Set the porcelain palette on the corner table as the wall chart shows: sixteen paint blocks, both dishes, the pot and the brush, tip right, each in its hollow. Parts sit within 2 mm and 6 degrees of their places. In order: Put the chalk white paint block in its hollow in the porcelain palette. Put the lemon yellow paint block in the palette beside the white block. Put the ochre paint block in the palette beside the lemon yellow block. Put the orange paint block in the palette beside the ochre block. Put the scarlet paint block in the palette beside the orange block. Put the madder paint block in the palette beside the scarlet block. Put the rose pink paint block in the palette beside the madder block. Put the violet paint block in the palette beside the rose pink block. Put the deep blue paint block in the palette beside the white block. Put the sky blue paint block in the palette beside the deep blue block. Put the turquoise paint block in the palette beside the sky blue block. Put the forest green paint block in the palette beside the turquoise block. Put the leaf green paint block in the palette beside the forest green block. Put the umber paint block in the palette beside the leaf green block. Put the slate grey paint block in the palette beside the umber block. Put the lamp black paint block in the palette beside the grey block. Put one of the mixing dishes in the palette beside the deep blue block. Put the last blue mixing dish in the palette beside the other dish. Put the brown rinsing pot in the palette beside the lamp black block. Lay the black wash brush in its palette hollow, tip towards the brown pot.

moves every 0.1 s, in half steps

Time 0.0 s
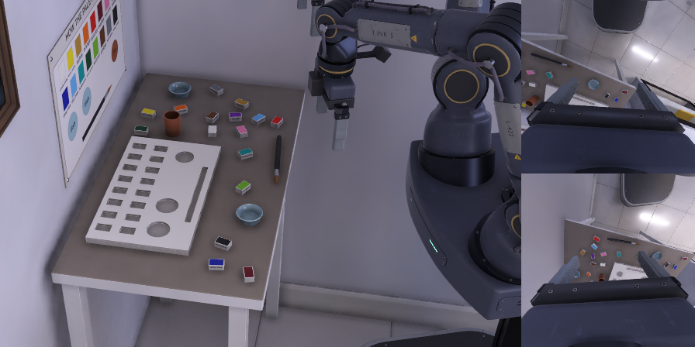C539 R534725662500600500519500402110e612658655 L541738581500600500519500402110e597660530

R503498497 L501498498
B504501500
R502498500 B516505500
L501500498 B531509500
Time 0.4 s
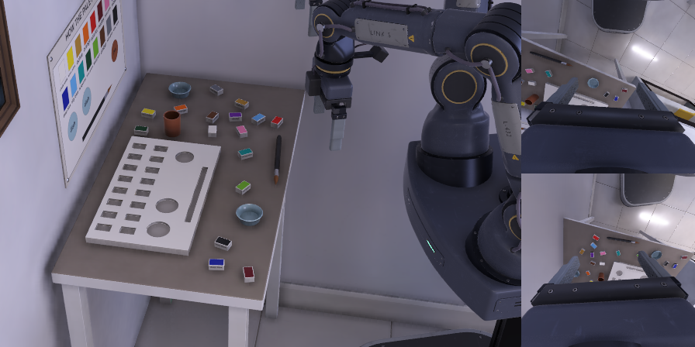C539 R531725661500600500519500402110e609658654 L538738580500600500518500402110e595660529

B545513501
B553516501
R497500497 B555517501
B551515501
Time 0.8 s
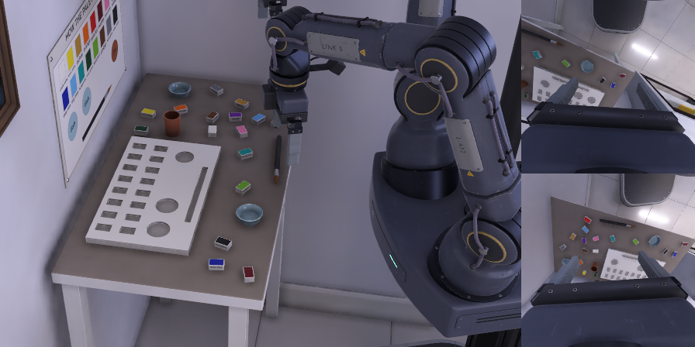C539 R510726649500600500519500402110e591658644 L517738568500600500519500402110e577660519

B544513501
B531509501
B514504500
hold
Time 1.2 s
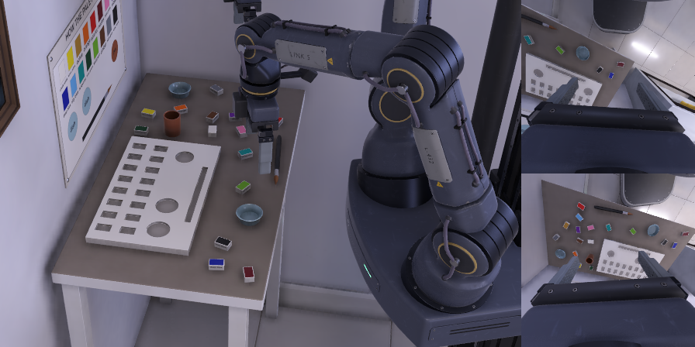C539 R500725644500600500519500402110e579658637 L508738563500600500519500402110e565660512

hold
hold
hold
hold
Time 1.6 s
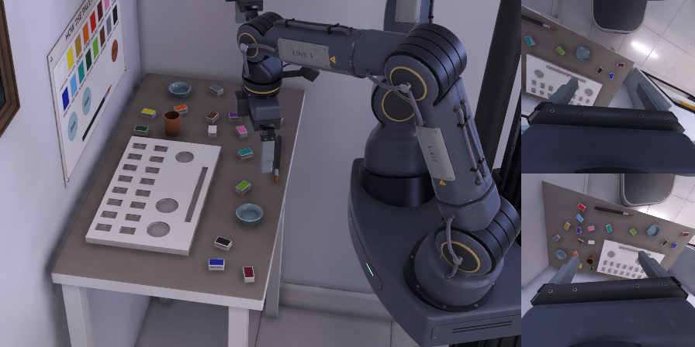C539 R500726645500600500519500402110e578658638 L508738563500600500519500402110e565660513

hold
hold
R494498508500500500460 L512500483
R484502518500504500460 L522500464
